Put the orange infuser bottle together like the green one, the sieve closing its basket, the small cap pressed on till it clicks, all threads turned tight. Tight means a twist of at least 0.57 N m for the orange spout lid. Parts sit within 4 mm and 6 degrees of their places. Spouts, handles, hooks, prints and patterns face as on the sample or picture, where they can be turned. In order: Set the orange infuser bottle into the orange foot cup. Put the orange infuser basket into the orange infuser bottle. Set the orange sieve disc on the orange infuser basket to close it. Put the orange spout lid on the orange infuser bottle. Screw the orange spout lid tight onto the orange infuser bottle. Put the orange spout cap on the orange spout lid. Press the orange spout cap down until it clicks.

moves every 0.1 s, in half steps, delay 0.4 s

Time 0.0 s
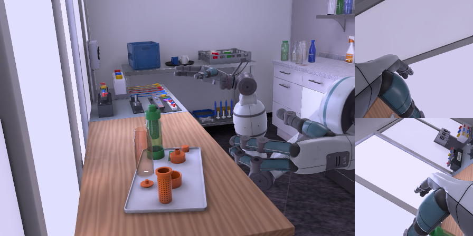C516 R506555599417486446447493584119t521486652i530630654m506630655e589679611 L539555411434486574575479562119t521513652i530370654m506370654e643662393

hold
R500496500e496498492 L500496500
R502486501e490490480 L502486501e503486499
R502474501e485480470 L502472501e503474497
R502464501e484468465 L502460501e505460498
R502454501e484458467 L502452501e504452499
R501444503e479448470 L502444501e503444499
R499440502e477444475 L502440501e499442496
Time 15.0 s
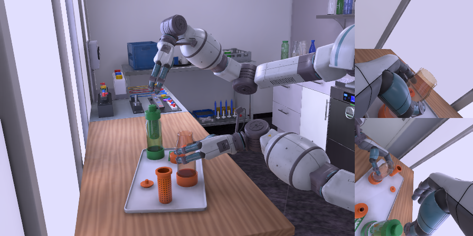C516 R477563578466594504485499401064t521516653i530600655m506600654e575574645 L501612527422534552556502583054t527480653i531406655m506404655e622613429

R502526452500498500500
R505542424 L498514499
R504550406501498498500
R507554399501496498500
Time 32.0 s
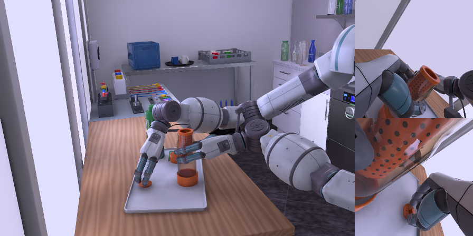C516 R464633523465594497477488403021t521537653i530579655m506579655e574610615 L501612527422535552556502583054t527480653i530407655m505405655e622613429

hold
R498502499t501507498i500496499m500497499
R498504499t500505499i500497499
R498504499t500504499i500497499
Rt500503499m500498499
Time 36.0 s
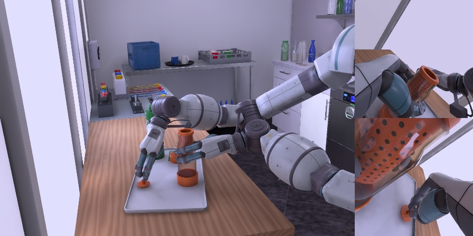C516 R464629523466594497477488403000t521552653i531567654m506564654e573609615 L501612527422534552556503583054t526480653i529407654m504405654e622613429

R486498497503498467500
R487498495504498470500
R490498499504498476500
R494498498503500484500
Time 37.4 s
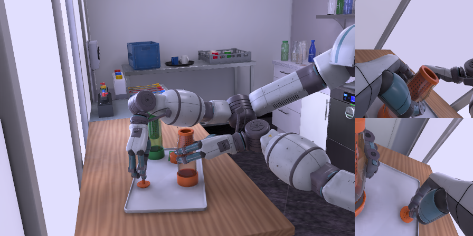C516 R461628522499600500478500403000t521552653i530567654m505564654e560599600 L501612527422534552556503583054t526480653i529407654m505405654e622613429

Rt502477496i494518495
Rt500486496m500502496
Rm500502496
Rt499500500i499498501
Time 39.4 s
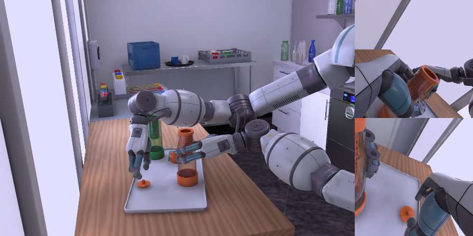C516 R461628522499600500478500403028t525524635i525591636m509554593e560599600 L501612527422534552556503583054t526480653i529407654m505405654e622613429

hold
Rt500501500
Rt500503500
Rt500502500
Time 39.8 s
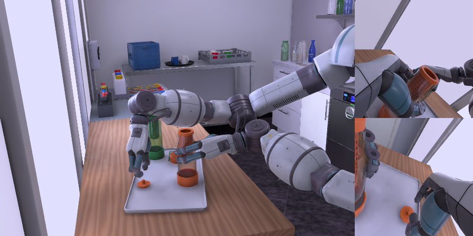C516 R461628522499600500478500403016t524533633i526584635m509554593e560599600 L501612527422534552556503583054t526480653i529407654m505405654e622613429

Rt500501499i500498499m500500499
Rt500501500i499500500m499500500
R498502499m499500500
Rt500502500i500498500m500500499
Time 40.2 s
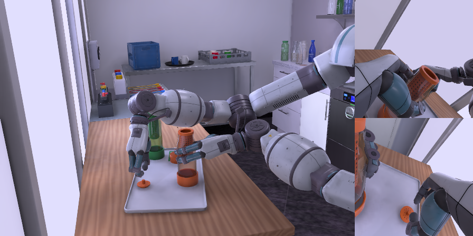C516 R461628522499600500478500403012t524535633i526580635m509554593e560599600 L501612527422534552556503583054t526480653i529407654m505405654e622613429

Rt500500499i500500501m501500500
R500502500t500501500i500501500
R500504500m500500501
Ri500501500
R500504500
hold
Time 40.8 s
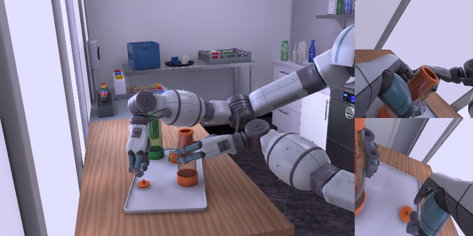C516 R461628522499600500478500403009t524536633i526578635m508554592e560599600 L501612527422534552556503583054t526480653i529407654m505405654e622613429

R500504500
hold
R500504500
R500504500500502500500
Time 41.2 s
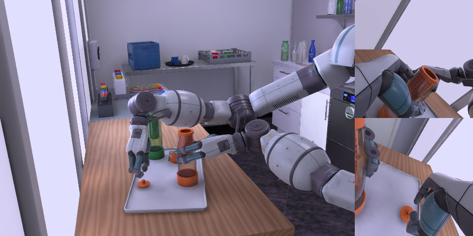C516 R461629522499600500478500403010t524537633i526580635m508554593e560600600 L501612527422534552556503583054t526480653i529407654m505405654e622613429

R500504500
R500504500
hold
R500504500
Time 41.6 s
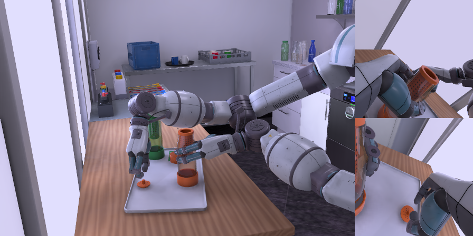C516 R461629522499600500478500403010t524537633i526580635m508554593e560600600 L501612527422534552556503583054t526480653i529407654m505405654e622613429

R500504500
hold
R500504500
hold
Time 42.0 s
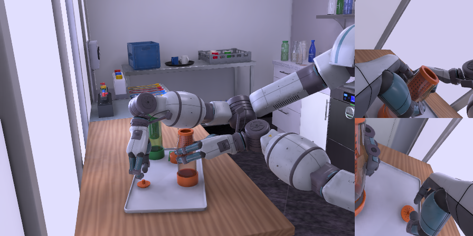C516 R461630522499600500477500403010t524537633i526580635m508554593e561600600 L501612527422534552556503583054t526480653i529407654m505405654e622613429

hold
R500502500
Lt499464492i501524495m501512497
hold
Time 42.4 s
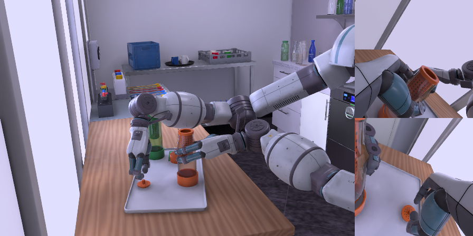C516 R461630522499600500477500403010t524537633i526580635m508554593e561600600 L501612527422534552556503583054t526480653i529407654m505405654e622613429

R499502502
hold
hold
R498502499
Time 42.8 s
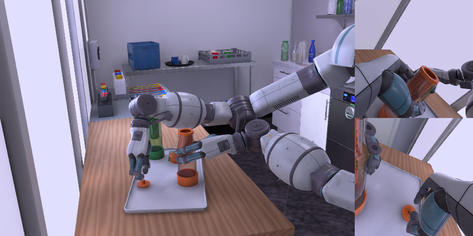C516 R462631522499600500477500403010t524537633i526580635m508554593e561601600 L501612527422534552556503583054t526480653i531407655m505405654e622613429

hold
hold
hold
R500502500
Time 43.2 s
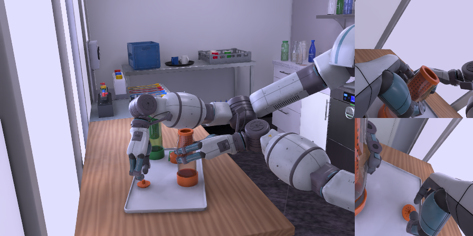C516 R462631522499600500477500403010t524537633i526580635m508554593e561601600 L501612527422534552556502583054t526480653i531407655m505405655e622613429

hold
hold
R500500500
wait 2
R500502500
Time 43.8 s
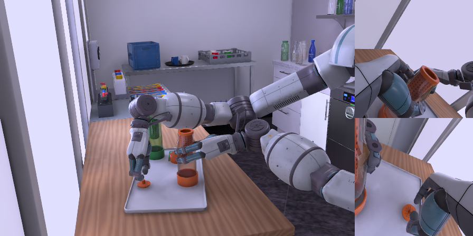C516 R461632522499600500477500403010t524537633i526580635m508554593e561601600 L501612527422534552556502583054t526480653i531407655m505405655e622613429

R500516500 Lt500464491i499523494
R500530500t500503499i500497499m500500499
R500534500t500501500i500499500m500501500
R498526499m500501500
Rt500502499i500498499m500500498
R500506500t500499500i500500501m500499500
Rt500501500i500498500
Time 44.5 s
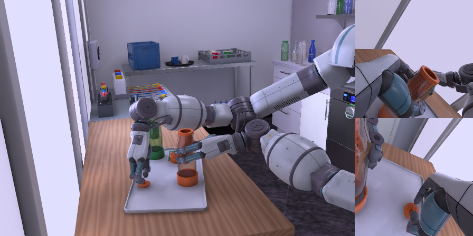C516 R462635522499600500477500403008t524538633i526579635m508554592e562602600 L501612527422535552556502583054t526480653i531407655m505405655e622613429

Rt500500501i500500501
Rt500501500i500498499
R500502500i500499500
Rt500504500i501495500
R500502500
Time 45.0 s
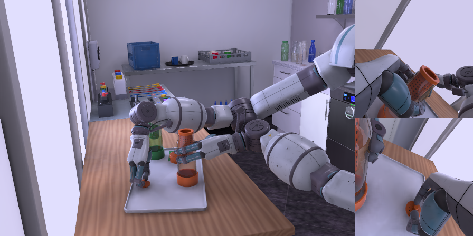C516 R461638522499600500477500403007t524539633i526578635m508554592e562603599 L501612527422535552556502583054t526480653i531407654m505405655e622613429

Rt500504500i501495500
Rt499503500i500495500 Lt501464492
Rt500498500i499500500
Rt500500499i500499499m500501499
Rt501502498i501498498m500500496
hold
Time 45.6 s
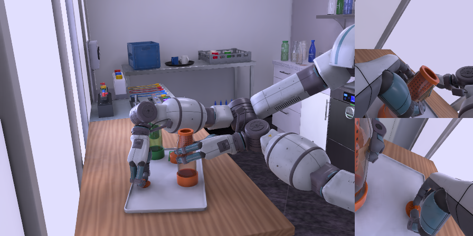C516 R461638522499600500477500403000t524542633i527572635m508554592e562603599 L501612527422535552556502583054t526480653i531407654m505405655e622613429

Rt500503499i500497499m500500496
Rm500500496
Rm500500496
Rm500500496
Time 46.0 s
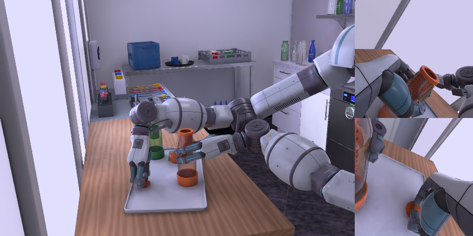C516 R461638522499600500477500403001t524542633i527571635m508554591e562603599 L501612527422535552556502583054t527480653i531407654m505405654e622613429

Rt501503499m500500496
hold
Rm500501498
hold
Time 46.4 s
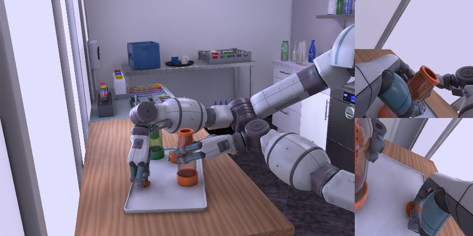C516 R461638522499600500477500403000t524542632i527571635m509554586e562603599 L501612527422535552556502583054t527480653i531407654m505405654e622613429

R500496500
R500492500
R498486499
R500484500
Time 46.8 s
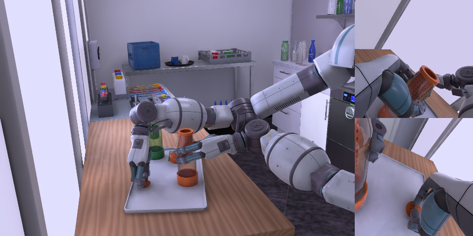C516 R461638522499600500477500403000t524543632i527571635m509554582e562603599 L501612527422535552556502583054t527480653i531407654m505405654e622613429

R500482500
R500482500
R498486499
hold
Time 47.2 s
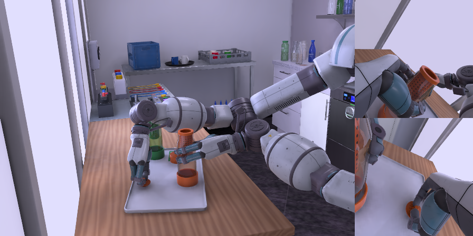C516 R461637522499600500477500403000t524543632i527571635m509555581e562603599 L501612527422535552556502583054t527480653i531407654m505405654e622613429

R500500500
Lt502464492
hold
hold
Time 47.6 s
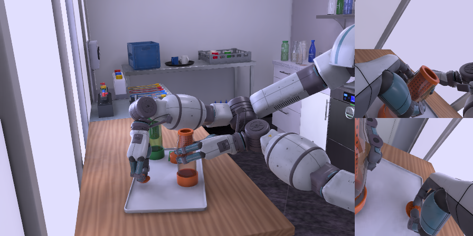C516 R461633522499600500477500403000t524543632i527571635m509555581e561601600 L501612527422535552556502583054t527480653i531407654m505405654e622613429

hold
R500498500
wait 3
R512480502500502500500
R525454502500506500500
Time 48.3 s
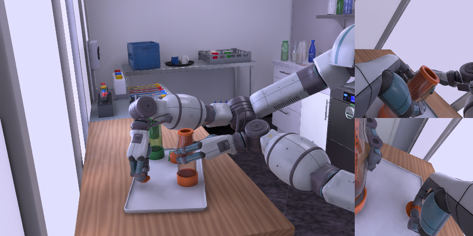C516 R461633522499600500477500403000t524543632i527571635m509555581e561601600 L501612527422535552556502583054t527480653i531407654m505405654e622613429

R537426504500512500500
R547410505498516499500
R551402505498516499500
R551400505499516502500
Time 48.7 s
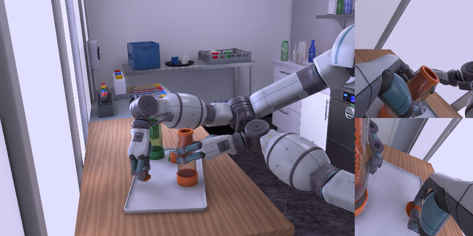C516 R463631522499600500476500403000t524543632i527571635m509555581e562601600 L501612526422535552556502583054t527480653i531407654m505405654e622613429

R551400505500516500500
R553400505498516499500
R555402506498516499500
R563412507498516499500
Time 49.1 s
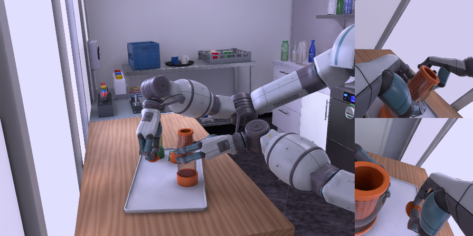C516 R472612523498600499466499406000t524543632i527571635m509555581e564600609 L501612527422535552556503583054t527480653i531407654m505405654e622613429

R576436507500516500500
R582464507500516500500
R571490507499512497500
R551500505499508497500
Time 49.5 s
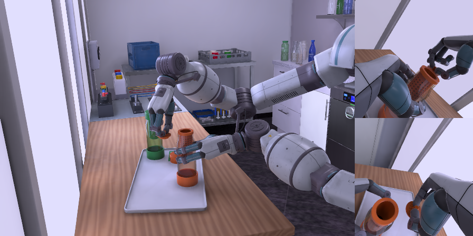C516 R483592524497600499455498411000t524543632i527571635m509555581e565595616 L501612527422535552556503583054t527480653i531407654m505405654e622613429

R525506502
hold
hold
hold
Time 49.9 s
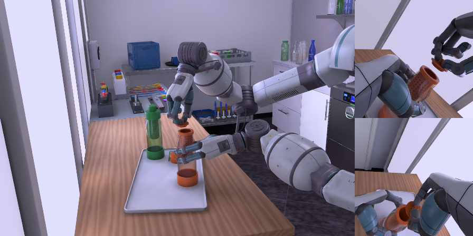C516 R499585526497600498446497416000t524543632i527571635m509555581e570595625 L501612527422535552556503583054t527480653i531407654m505405654e622613429

R498510499498500499500
R496520499496500499500
R496528501
R497526501
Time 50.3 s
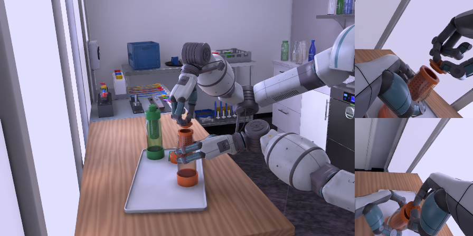C516 R500586526497600498445497416000t524543632i527571635m509555581e570595626 L501612527422535552556503583054t527480653i531407654m505405654e622613429

R498526499
R500524500
R500526500
R500530500500500500500
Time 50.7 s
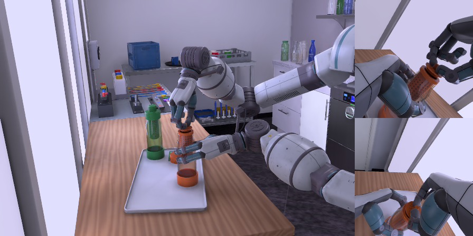C516 R500591526498600497445496416000t524543632i527571635m509555581e572597627 L501612527422535552556503583054t527480653i531407654m505405654e622613429

R498530499
hold
hold
hold
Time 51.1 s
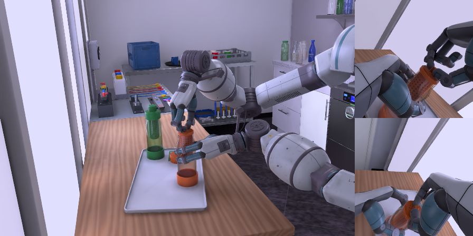C516 R500592526497600496445495416000t525543631i527571633m509555581e573598627 L502612527422535552556503583054t527480653i531407654m505405655e622613429

hold
R497534501
R498538499
R498542499
R496544499
hold
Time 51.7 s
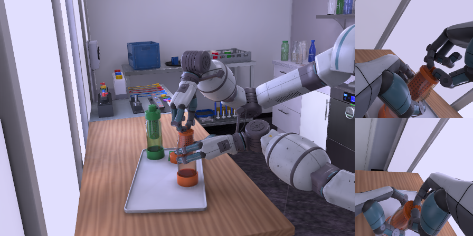C516 R500592526497600495445495416000t525543631i527571633m509555581e573598627 L502612527422534552556503583054t527480653i531407654m505405655e622613429

hold
R498532499t500501501i500498501
R498520499t500500501i500499500
R498510499t500499500i500501500
R500498500
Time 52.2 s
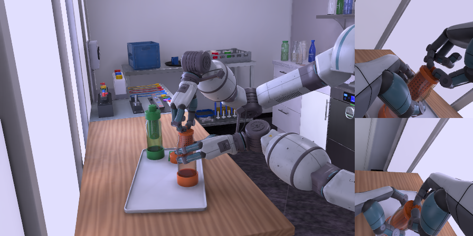C516 R500592526497600495445494417000t524543630i527571632m509555581e574599628 L502612527422534552556503583054t527480653i531407654m505405655e622613429

R502476501t500498500i500502500
R502456501499500502500t500498500i500502500
R500446500t500497500i499503500
R501454498497500501500t500497502i499505502m500499505
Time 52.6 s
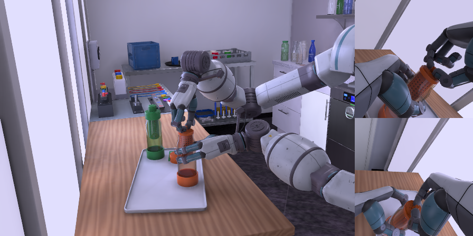C516 R500592526498600496445495416000t524543630i527571632m509555581e573598627 L502612527422535552556503583054t527480653i531407654m505405655e622613429

R500474500i499505502m500500507
Rt500498502i499504502m500499509
Rt500498502m500500507
R500502500
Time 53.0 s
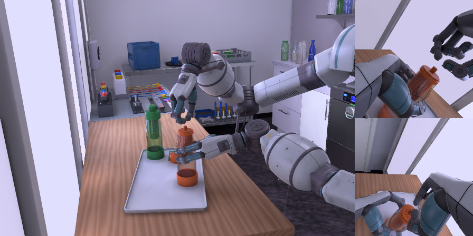C516 R500584526497600495445494416004t524540630i527574632m509555581e571595627 L501612527422535552556503583054t527480653i531407654m505405655e622613429

hold
Rm500500501
hold
hold
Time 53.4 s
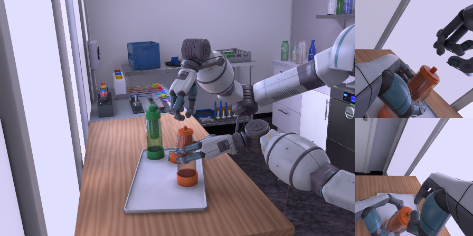C516 R500582526497600495445494416009t524537633i526579635m509554591e570594626 L501612527422535552556503583054t527480653i531407654m505405655e622613429

hold
R501502498t500499501i500502503m500500501
Rt500491510i498512513m499501514
Rt500476519i498529519m498512538
Rt500459518i502542515m497547556
Rt500464509i504535505m498572545
Rt498474500i506517499m499563522
Rt497488498i504506499m500532504
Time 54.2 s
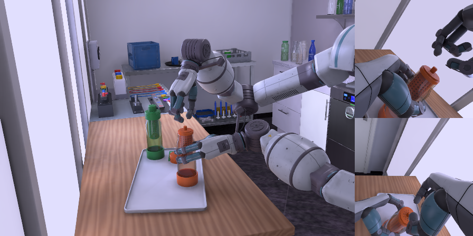C516 R500582526497600495445494416018t524532639i525587644m508554601e570594626 L501612527422535552556503583054t527480653i531407654m505405655e622613429

Rm500511500
hold
Rt500499500
R497510509500498500500t500503501i500494501m500496500
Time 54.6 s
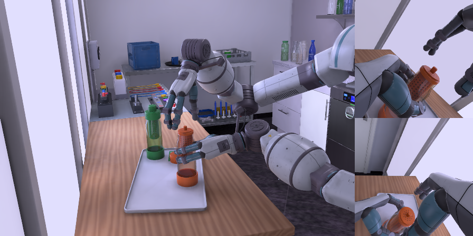C516 R500582526497600495445494416116t523489652i529624655m505627655e570594626 L501612527422535552556503583054t527480653i531407654m505405655e622613429

R488524523500496500500t500506501i500490501m500492499
R477542543503490499500t500510501i500488500m500490499
R468556563503486499500t500510501i500490500m500489500
R463562576503484499500t500510500i500490500m500489500
